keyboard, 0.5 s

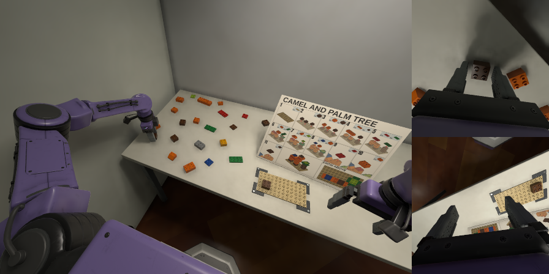R 394 452 114, 0 100 0, -81 0 59, 94. L -277 625 548, 0 100 0, -10 0 99, 48. Base. Camera 1405, 0 76 65, 100 0 0

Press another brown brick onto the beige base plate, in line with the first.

L> s1 x48
